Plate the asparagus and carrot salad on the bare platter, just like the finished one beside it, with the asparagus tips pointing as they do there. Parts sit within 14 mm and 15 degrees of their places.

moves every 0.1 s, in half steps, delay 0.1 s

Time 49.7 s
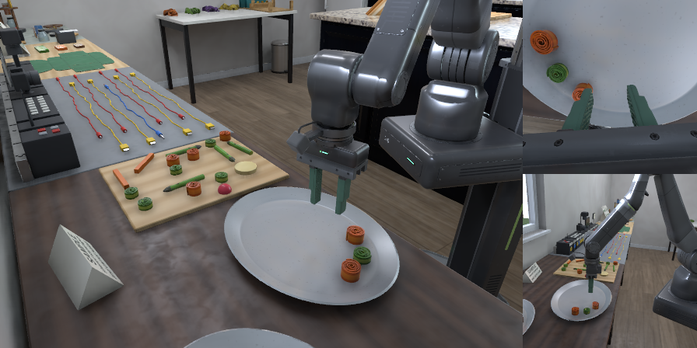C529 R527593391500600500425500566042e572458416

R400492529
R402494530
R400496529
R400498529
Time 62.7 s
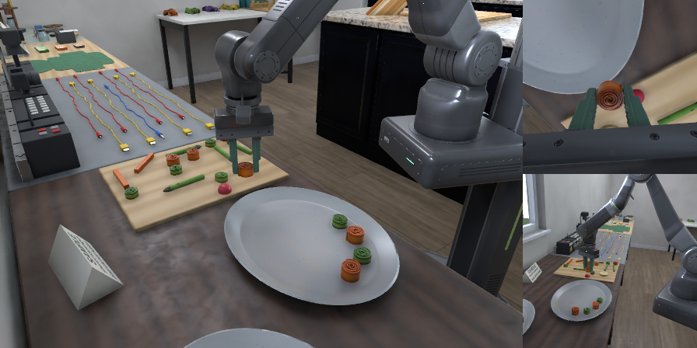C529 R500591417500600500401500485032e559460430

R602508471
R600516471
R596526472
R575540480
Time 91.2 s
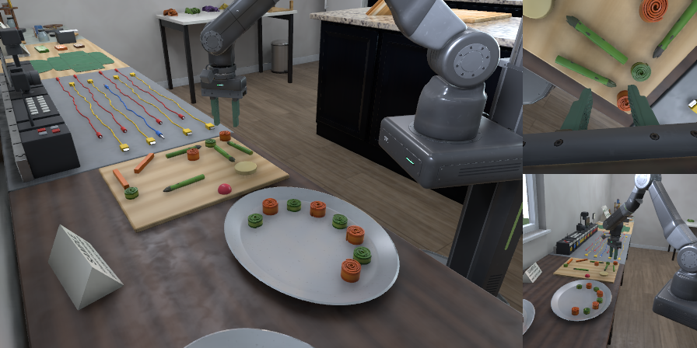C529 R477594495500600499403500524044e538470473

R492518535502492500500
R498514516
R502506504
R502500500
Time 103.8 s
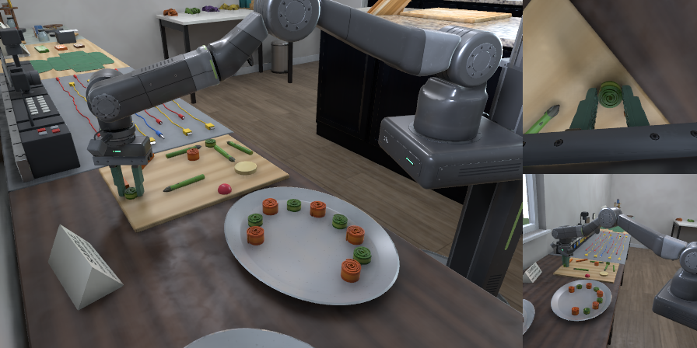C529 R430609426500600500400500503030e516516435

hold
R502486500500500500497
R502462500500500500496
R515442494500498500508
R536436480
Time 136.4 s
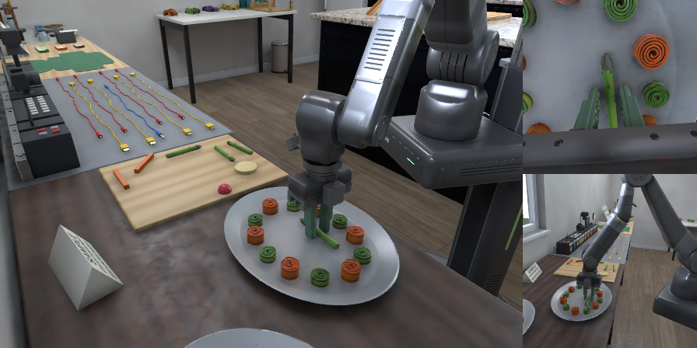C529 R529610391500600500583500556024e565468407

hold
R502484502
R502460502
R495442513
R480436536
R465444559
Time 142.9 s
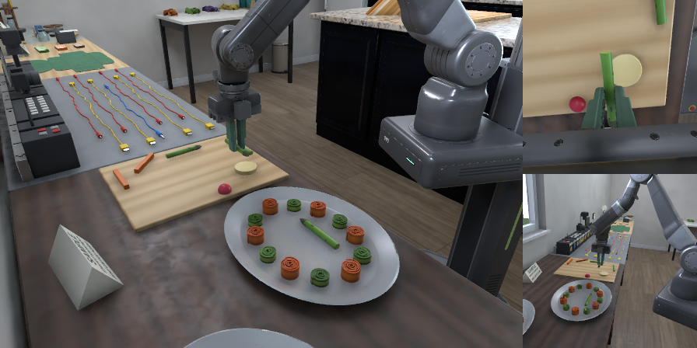C529 R491593443500600501584500554012e550461442

R543498398498498500500
R545498400
R545500400
R543502398
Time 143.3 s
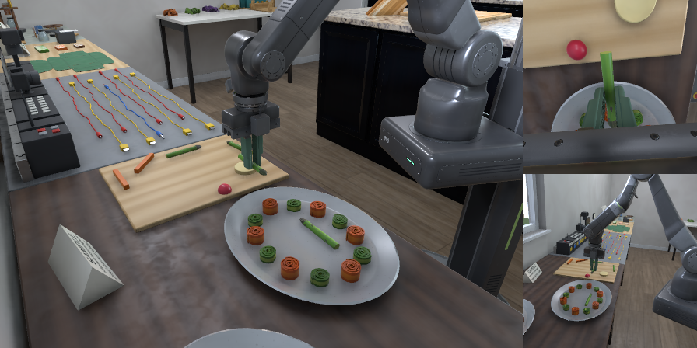C529 R499592423500600500584500555012e555460433

R543504398
R545508400
R545516402
R540522406
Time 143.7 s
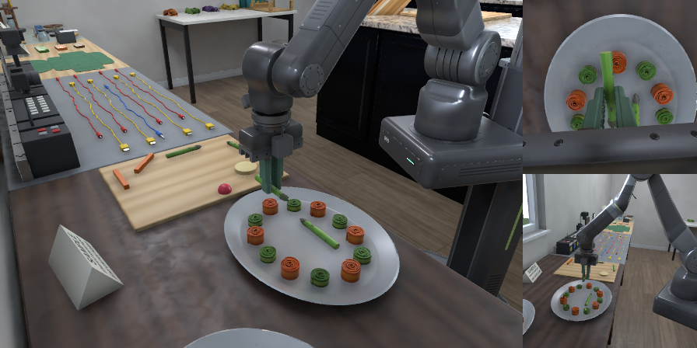C529 R510594398500600500584500555012e563463418

R533536423
R524548446
R513550473
R505544492
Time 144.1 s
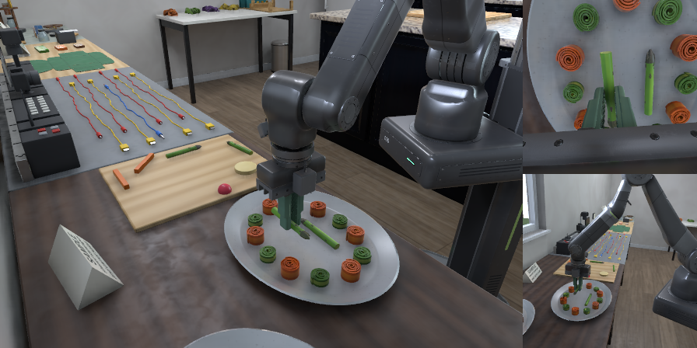C529 R516603382500600500584500555012e563470407

R502534502
R502522502
R502510502
hold
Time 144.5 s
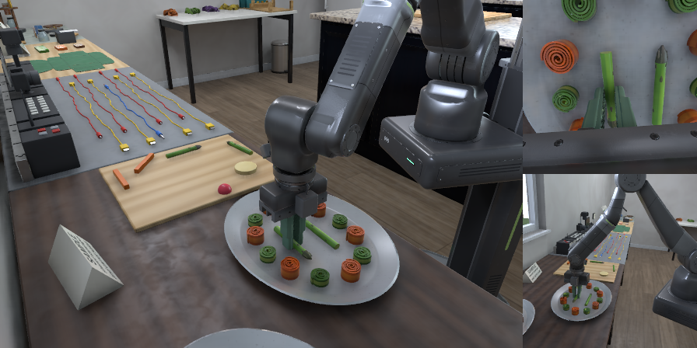C529 R517610382500600500584500555012e561473405

hold
R500498502500500500512
hold
hold
hold
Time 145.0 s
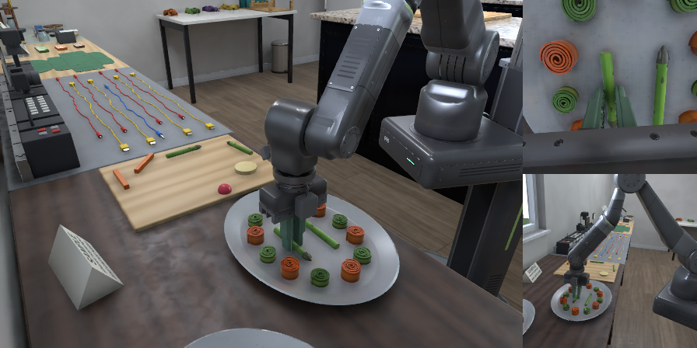C529 R516610382500600500584500555024e560473405

R502484502
R502458502
R489440511
R465432524500498502500
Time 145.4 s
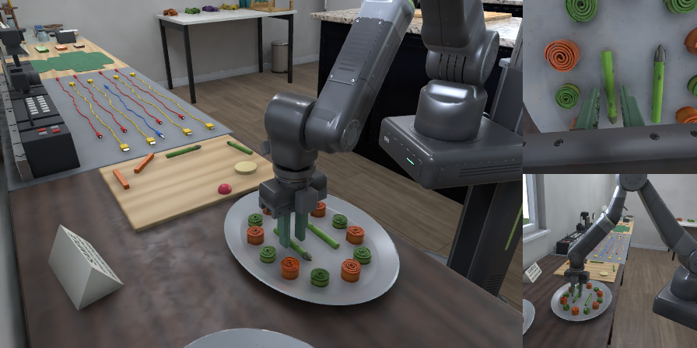C529 R516605382500600500584500555024e563469409

R441442540
R422460550500500502500
R411476557
R409486558500500502500
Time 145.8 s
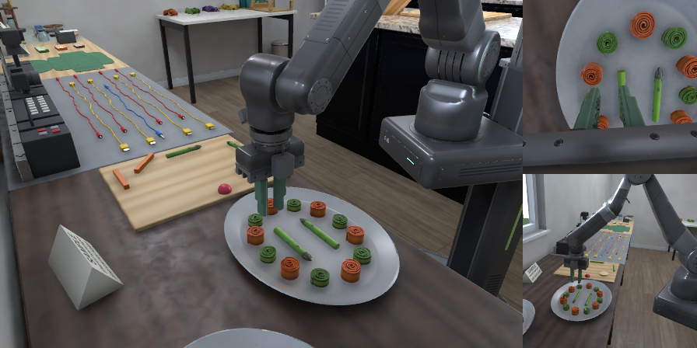C529 R502594391499600500583501556024e557466418

R407490560500500504500
R407494560
R409496558502498504500
R409498558
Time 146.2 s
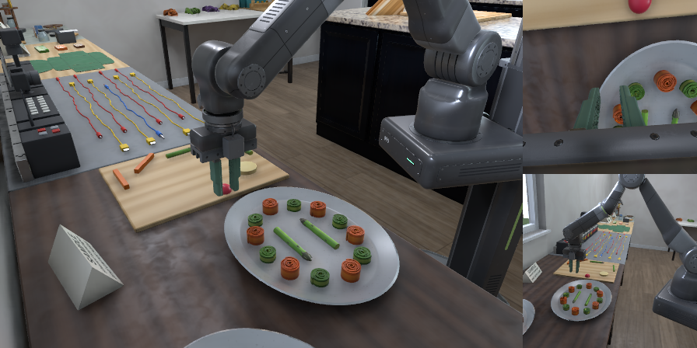C529 R483592402497600499583503555024e549470423

R407498558500500504500
R407498560
R409498558500500504500
R409498558
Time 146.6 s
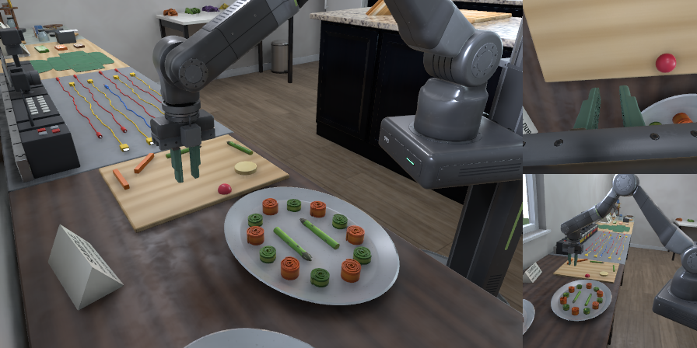C529 R460592417495600499583504556024e535480432

R407498558500498504500
R407500558
R409504558
R409506558500500504500
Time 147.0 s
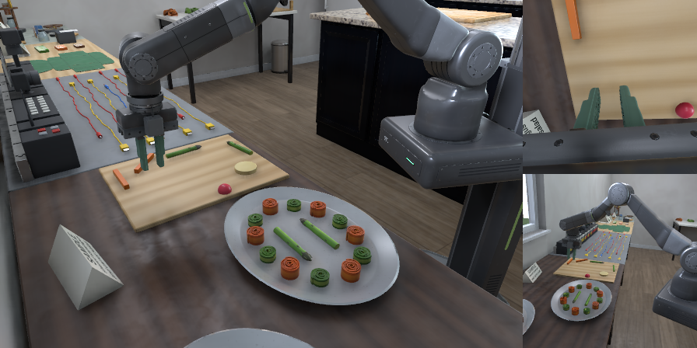C529 R441592428494600499582506557024e527490437

R416508553
R427512544500500504500
R446516532
R470518519
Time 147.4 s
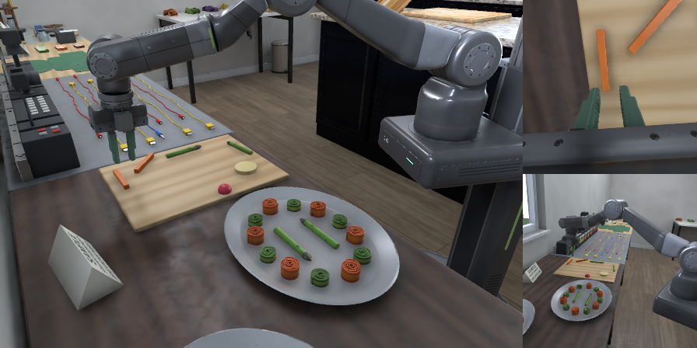C529 R423595440492600499582507557024e516508443

R489514509
R498506504
hold
hold
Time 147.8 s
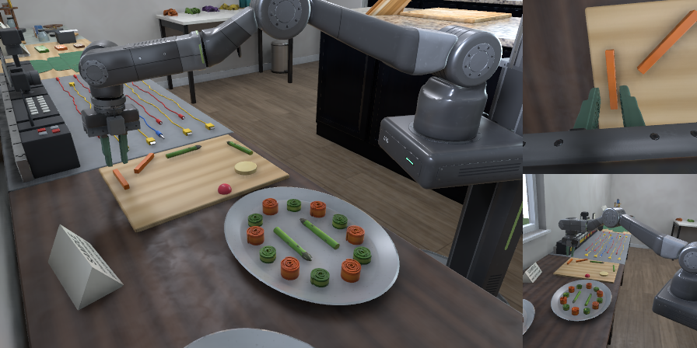C529 R418598443491600499582508557024e513516444

R502512500
R502526500
R502538500
R502540500
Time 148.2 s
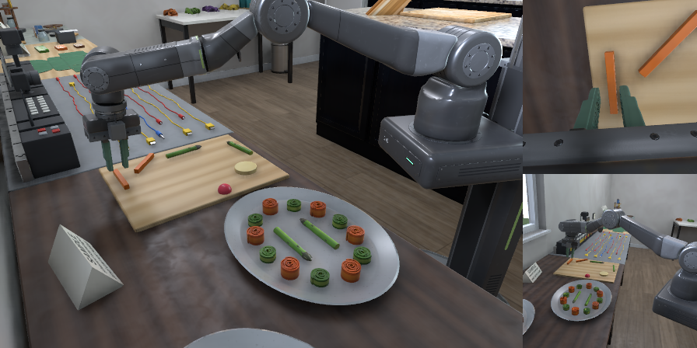C529 R418602443491600499582508557024e513518444

R504534500
R504522500
R502510500
hold
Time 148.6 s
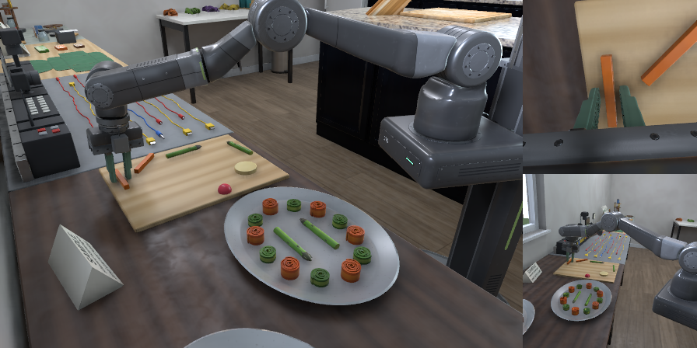C529 R418609443491600499582508557024e512522444

hold
hold
hold
R502498500500500500486
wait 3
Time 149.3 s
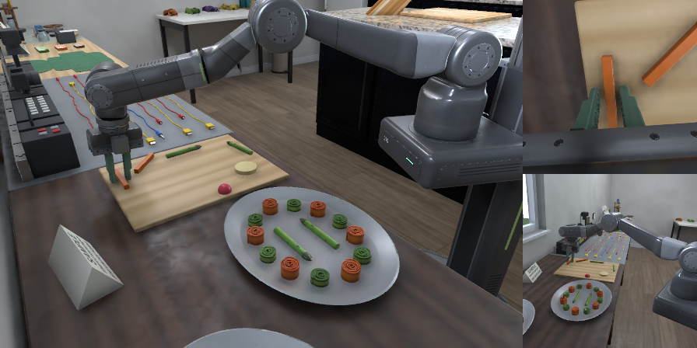C529 R418609443491600499582508557012e512522444

R502494500
R502472500
R508446499500498502500
R532434487500482502500
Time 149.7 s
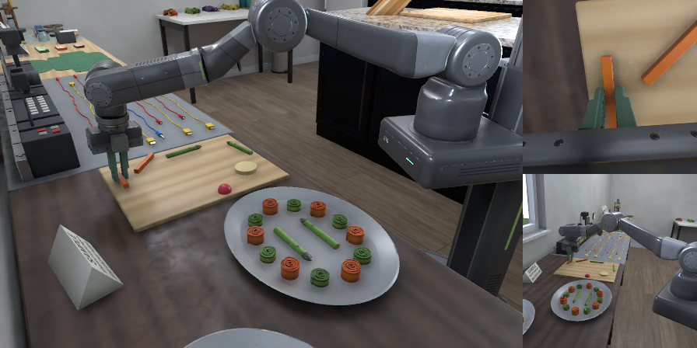C529 R418605443491600499582508557012e513518444

R557438472500466500500
R579454460502460500500
R592472454502460500500
R600484451500460498500
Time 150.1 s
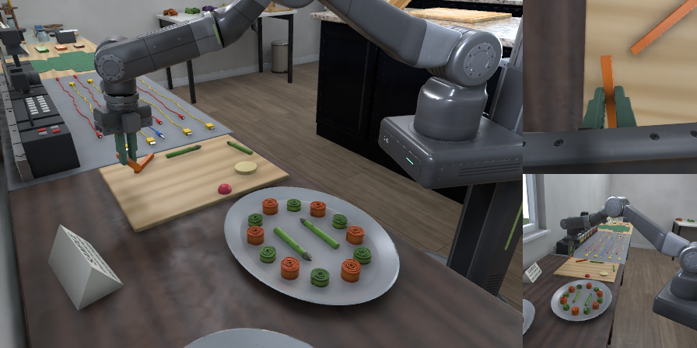C529 R432594436491600497565508575012e523494441

R602490451500460498500
R600494453500460500500
R600496451500458500500
R600498451500458498500
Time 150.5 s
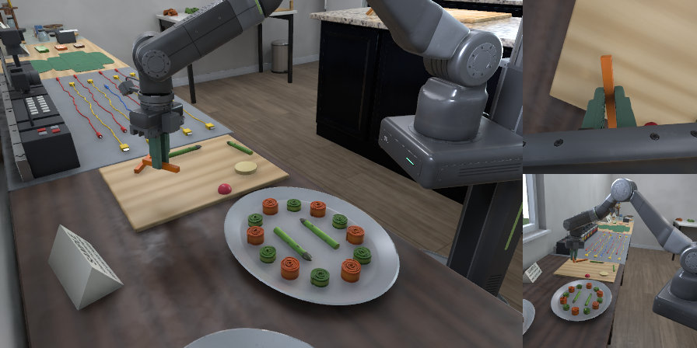C529 R454592425492600495539508592012e535478436

R600498451500460498500
R600498451500460498500
R600498453500460500500
R600500453498460500500
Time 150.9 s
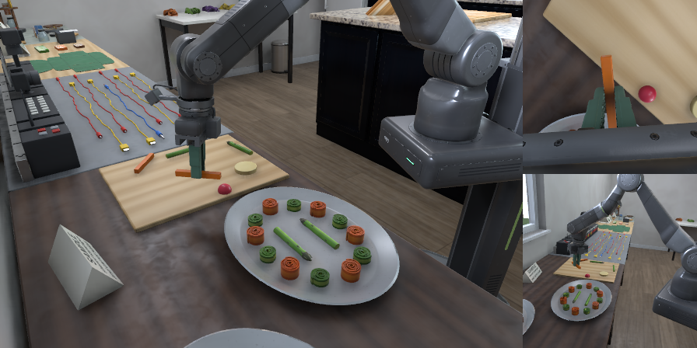C529 R476592414495600493508507599012e547469430

R600500453498460498500
R600502451500460498500
R600506451500460500500
R598510452500458500500
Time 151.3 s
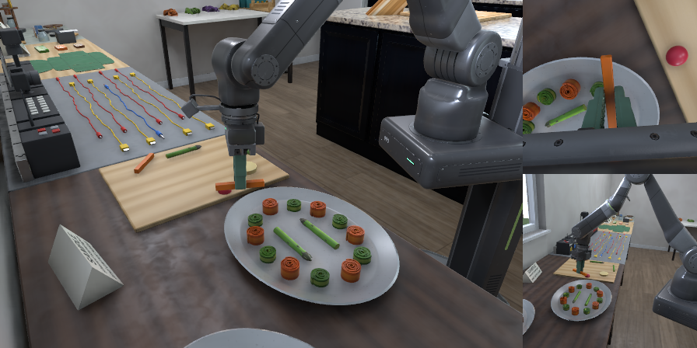C529 R495592404497600492481508598012e555464426

R595516456500460498500
R579528462500462498500
R559538472500468500500
R532544485498482500500
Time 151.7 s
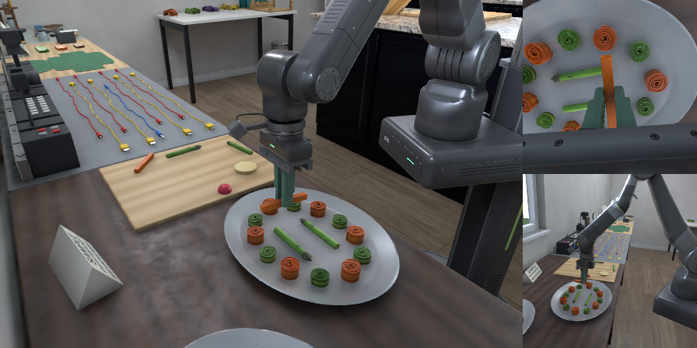C529 R516598393500600492449507586012e564462417

R510542497498494500500
R502534502
R502520502
R502508502
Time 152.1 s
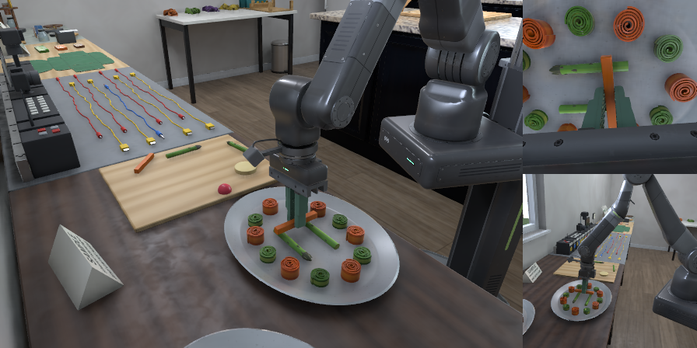C529 R519607392501600491445508583012e561467413

hold
hold
R500500500500500500513
hold
hold
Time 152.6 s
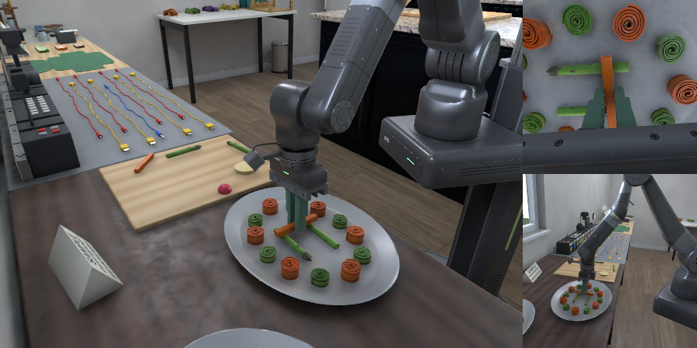C529 R519607392501600491445508583012e560467413

hold
R502498502
hold
R502482502
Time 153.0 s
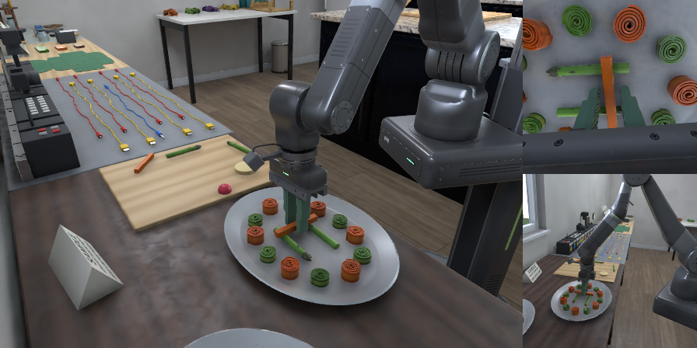C529 R519607392501600491445508583025e560467413

R502458502
R489442513500496500500
R462444532502486500500
R436456551502480500500
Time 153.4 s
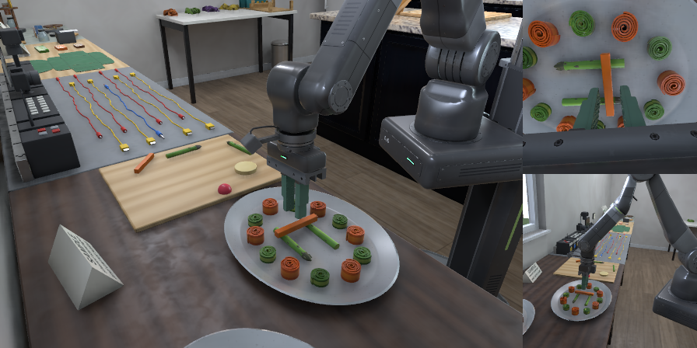C529 R515597395501600492441507580025e563462420

R423472564502480500500
R416484567502480500500
R414490569504478500500
R414494569504478502500
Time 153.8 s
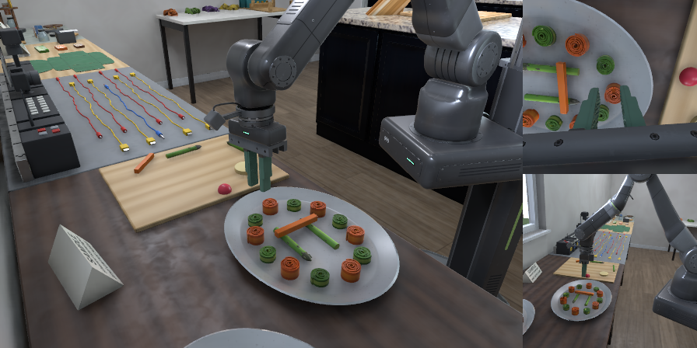C529 R497592409502600494428506570025e554463428

R416498567502480502500
R416498567502480502500
R414498569502478502500
R414498569502478502500
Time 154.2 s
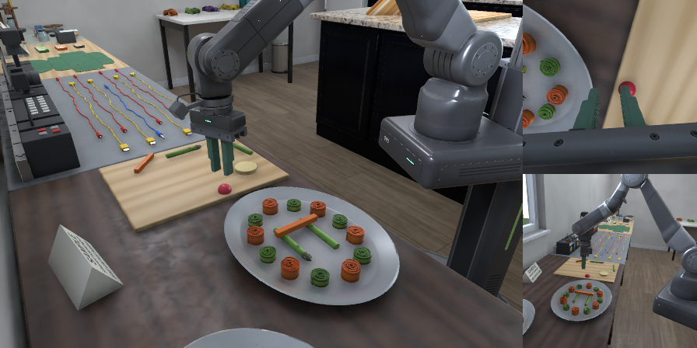C529 R480592422502600495419505559025e546468434

R414498567504480502500
R416500567504480502500
R416500567502480502500
R414500567502480502500
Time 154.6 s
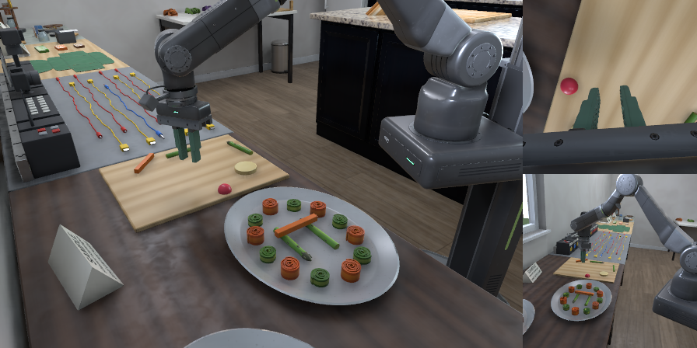C529 R458592439502600497410503543025e532479443

R414500567502480502500
R416504567502478502500
R416506567502478502500
R421508562502480504500
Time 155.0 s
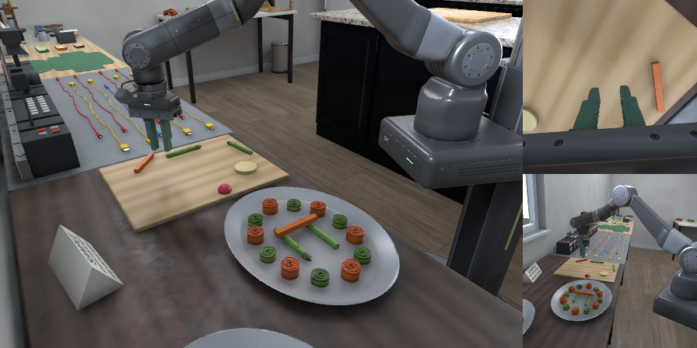C529 R439593454502600499404502528025e521494450

R434512553502482504500
R451516539502486502500
R472520521502490502500
R489516509
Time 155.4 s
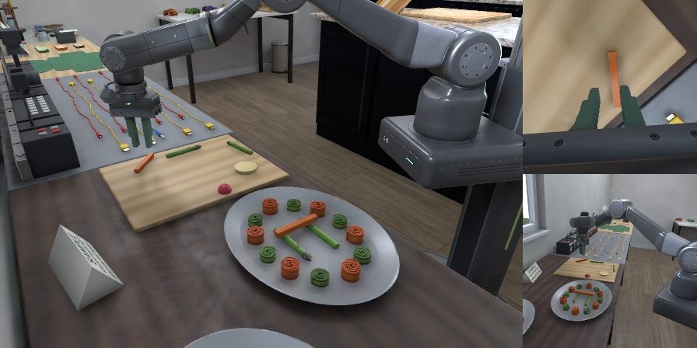C529 R427597463500600500401500517025e515508455

hold
R500498500
hold
hold
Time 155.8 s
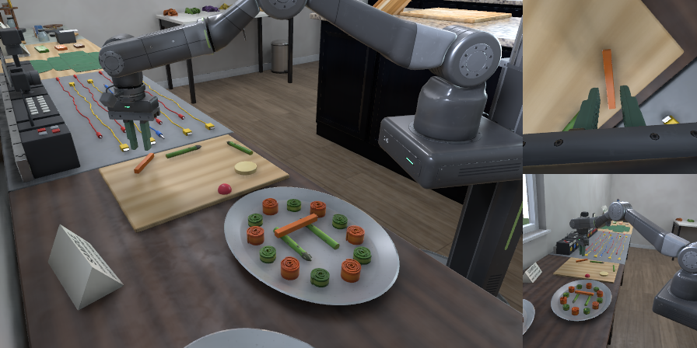C529 R427598463500600500401500516025e514509455

R502512500
R502526500
R502538500
R504540500
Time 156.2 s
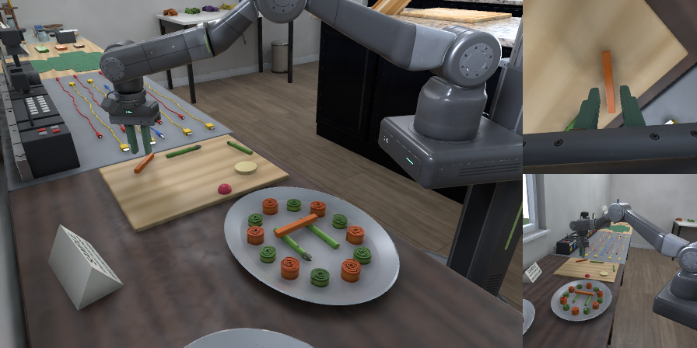C529 R426602463500600500401500516025e514510455

R504534500
R502522500
R502510500
R502502500
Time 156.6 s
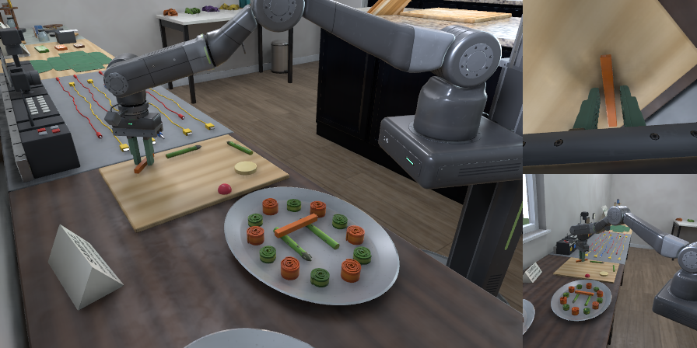C529 R427609464500600500401500516025e512515455

hold
hold
R502498498500500500485
hold
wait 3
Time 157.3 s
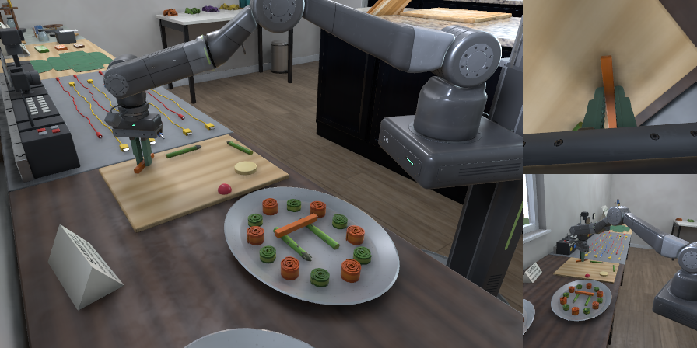C529 R427609463500600500401500516012e512515455

hold
R502484500
R502460500
R513442491500504500500
R533436473500512500500
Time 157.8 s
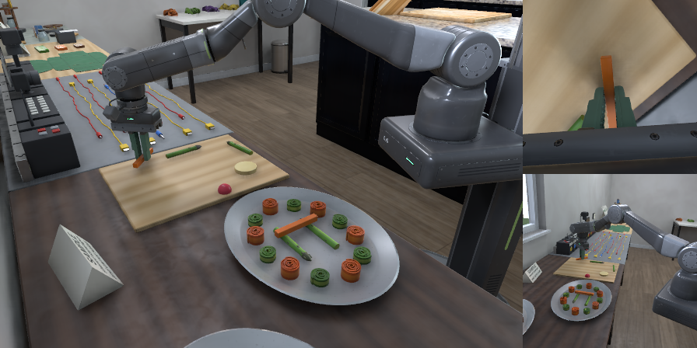C529 R427604463500600500401500517012e513512455

R555444456500516500500
R571462443500518500500
R579478436500518500500
R582486432500518500500
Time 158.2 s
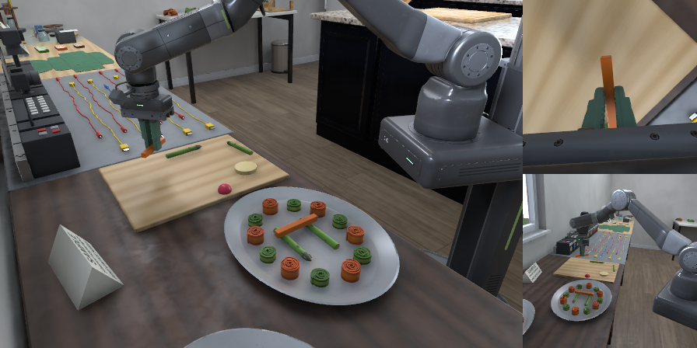C529 R442593451499600500405499530012e524490448

R584490433500518498500
R584494435500518498500
R582496434500518500500
R582498432500518500500
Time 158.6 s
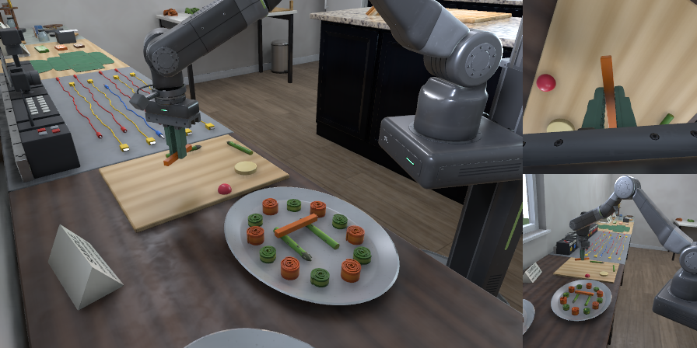C529 R460592436499600500410499544012e534478440

R582498432498518500500
R582498434498518500500
R582498434500518498500
R584498435500518498500
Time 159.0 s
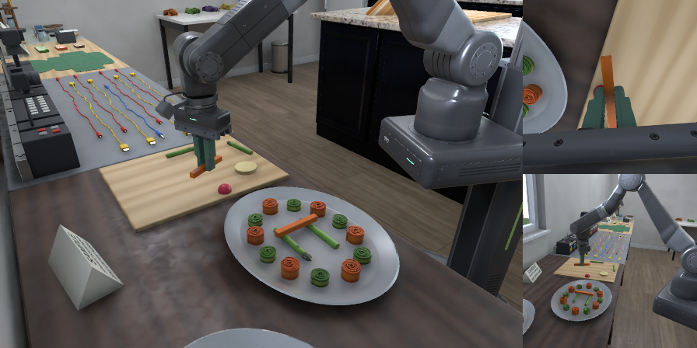C529 R478592421500600500417500556012e545470433

R584498435500516500500
R582498434500516500500
R582500434498518500500
R582500434498518500500
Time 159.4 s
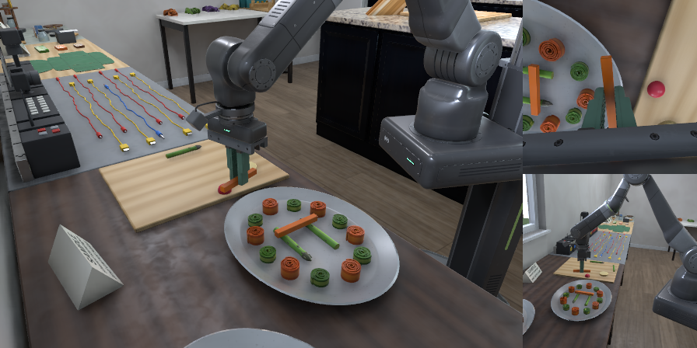C529 R496592406499600500425499567012e555464425

R582502434500518498500
R582504434500518498500
R582508434498518500500
R581512436498518500500
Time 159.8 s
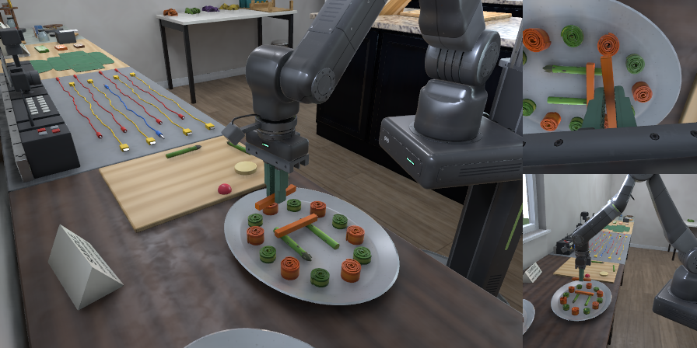C529 R514594391500600500435500576012e565462417

R573522444500516500500
R555534456500516500500
R535542474498512500500
R515544492
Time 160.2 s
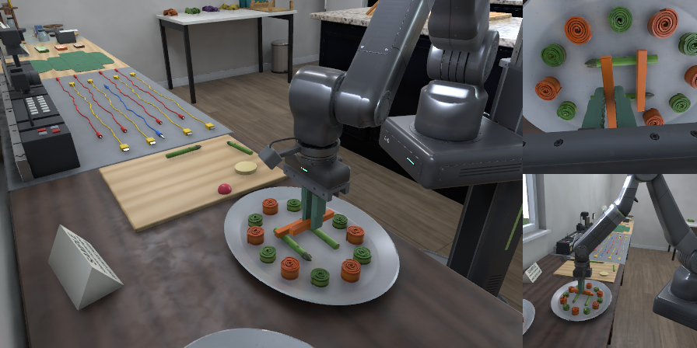C529 R526601381499600500445499583012e570465408

R502536500
R500526502
R502514502
hold
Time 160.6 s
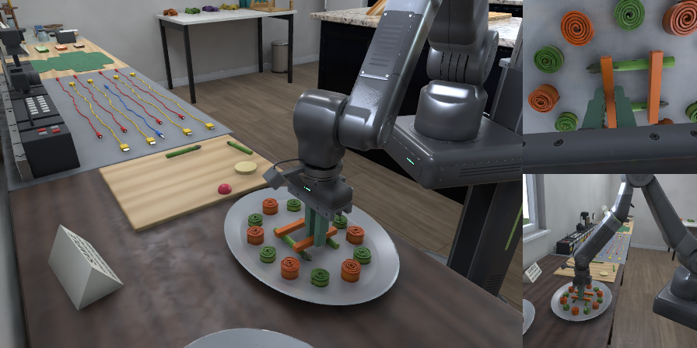C529 R527607380500600500445500583012e567469405

hold
R500498502
hold
R500498502
R500498504
R500498504
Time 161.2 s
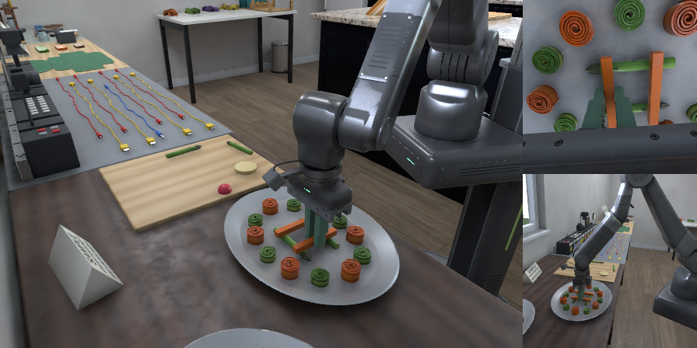C529 R526607381500600500445500583012e567469405

hold
hold
R502498502500500500512
hold
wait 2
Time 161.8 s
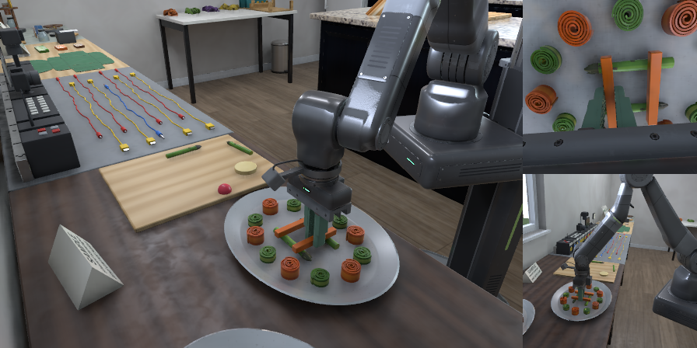C529 R526607381500600500445500583019e567469405

R500494500
R500472500
R499450506
R483442528
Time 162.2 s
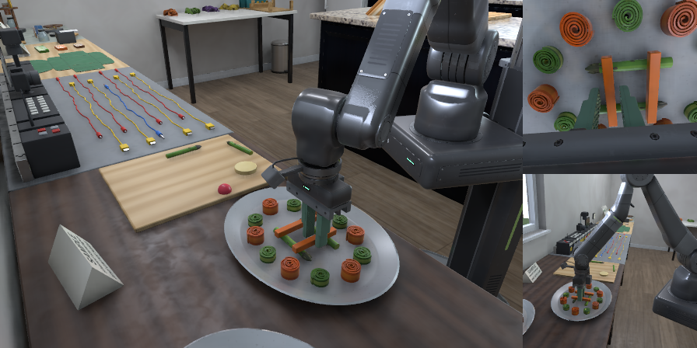C529 R526603381500600500445500583024e569465408

R462448552
R446462571
R439478582500498500500
R436488586
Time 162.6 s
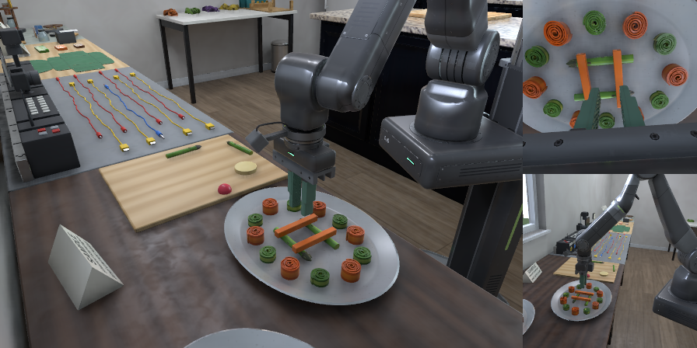C529 R517594393500600499445500583024e566460419

R436492586
R436494588
R436498588
R436498586502498500500
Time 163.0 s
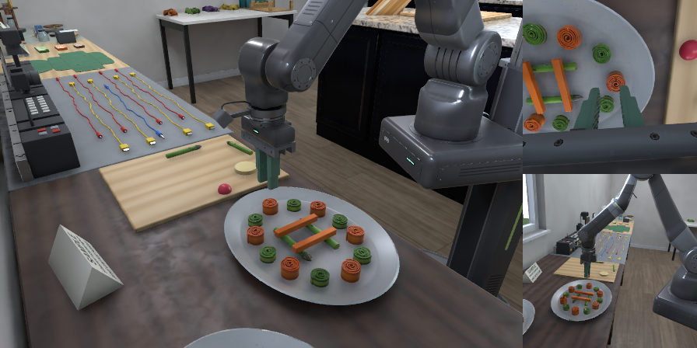C529 R502592412500600499444501583024e557461429

R436498586
R436498586
R436500586
R434500585
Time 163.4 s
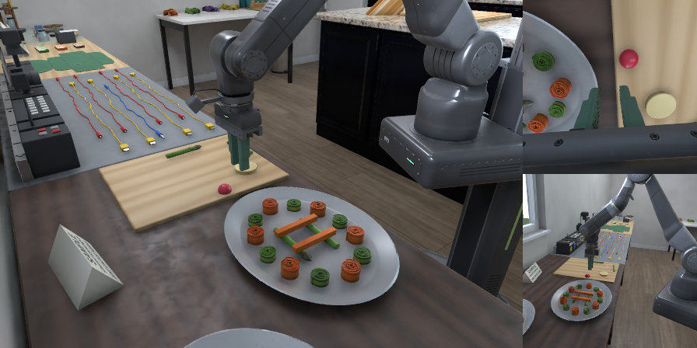C529 R488592431500600500443500582024e548465439

R434498585
R436498586500498500500
R436498586
R436500586
